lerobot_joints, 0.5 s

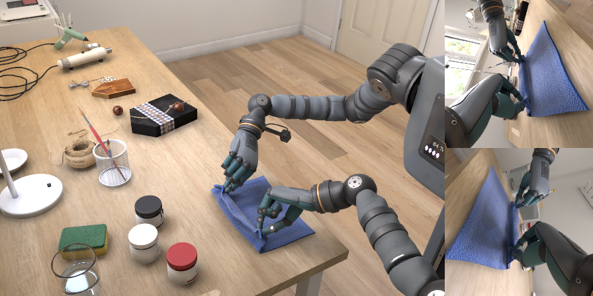R joints -32 35 42 105 102 -68 -114, 334 -366 792, 64 -2 -77, 29 93 22, 0, tips 15 38 124, 17 55 125, 7 45 63, -10 43 56, -22 42 51. L joints 46 -4 -98 102 -12 -71 29, 331 -211 791, 65 -2 -76, -24 95 -23, 0, tips 15 -39 123, 16 -55 124, 7 -45 63, -10 -43 56, -22 -42 51. Torso joints 665. Camera 704 303 1457, -38 -72 -58, -88 47 0
{"right_j1.pos": -32.3, "right_j2.pos": 34.7, "right_j3.pos": 42.0, "right_j4.pos": 104.7, "right_j5.pos": 101.9, "right_j6.pos": -68.1, "right_j7.pos": -113.5, "right_grip.pos": 0, "right_thumb_x.pos": 15.0, "right_thumb_y.pos": 38.1, "right_thumb_z.pos": 123.6, "right_index_x.pos": 16.6, "right_index_y.pos": 54.7, "right_index_z.pos": 124.6, "right_middle_x.pos": 6.8, "right_middle_y.pos": 45.2, "right_middle_z.pos": 62.9, "right_ring_x.pos": -10.0, "right_ring_y.pos": 43.0, "right_ring_z.pos": 55.9, "right_little_x.pos": -21.7, "right_little_y.pos": 41.5, "right_little_z.pos": 50.8, "left_j1.pos": 45.9, "left_j2.pos": -3.9, "left_j3.pos": -97.9, "left_j4.pos": 101.9, "left_j5.pos": -11.7, "left_j6.pos": -71.0, "left_j7.pos": 29.4, "left_grip.pos": 0, "left_thumb_x.pos": 15.0, "left_thumb_y.pos": -39.1, "left_thumb_z.pos": 123.1, "left_index_x.pos": 16.3, "left_index_y.pos": -55.4, "left_index_z.pos": 124.3, "left_middle_x.pos": 6.7, "left_middle_y.pos": -45.0, "left_middle_z.pos": 62.7, "left_ring_x.pos": -10.0, "left_ring_y.pos": -43.2, "left_ring_z.pos": 55.8, "left_little_x.pos": -21.9, "left_little_y.pos": -41.7, "left_little_z.pos": 50.7, "t1.pos": 664.9}

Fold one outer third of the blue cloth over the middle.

{"right_j1.pos": -32.9, "right_j2.pos": 27.0, "right_j3.pos": 44.6, "right_j4.pos": 102.5, "right_j5.pos": 106.2, "right_j6.pos": -69.4, "right_j7.pos": -127.9, "right_grip.pos": 0, "right_thumb_x.pos": 16.0, "right_thumb_y.pos": 42.6, "right_thumb_z.pos": 121.6, "right_index_x.pos": 17.1, "right_index_y.pos": 50.7, "right_index_z.pos": 122.7, "right_middle_x.pos": 6.3, "right_middle_y.pos": 45.2, "right_middle_z.pos": 64.9, "right_ring_x.pos": -10.0, "right_ring_y.pos": 42.0, "right_ring_z.pos": 57.8, "right_little_x.pos": -21.2, "right_little_y.pos": 41.0, "right_little_z.pos": 52.8, "left_j1.pos": 36.1, "left_j2.pos": -3.2, "left_j3.pos": -98.0, "left_j4.pos": 99.6, "left_j5.pos": -28.1, "left_j6.pos": -69.1, "left_j7.pos": 25.2, "left_grip.pos": 0, "left_thumb_x.pos": 16.0, "left_thumb_y.pos": -42.1, "left_thumb_z.pos": 122.1, "left_index_x.pos": 16.8, "left_index_y.pos": -51.4, "left_index_z.pos": 123.3, "left_middle_x.pos": 6.8, "left_middle_y.pos": -45.0, "left_middle_z.pos": 64.2, "left_ring_x.pos": -10.0, "left_ring_y.pos": -42.7, "left_ring_z.pos": 57.3, "left_little_x.pos": -22.0, "left_little_y.pos": -41.7, "left_little_z.pos": 52.7, "t1.pos": 665.0}
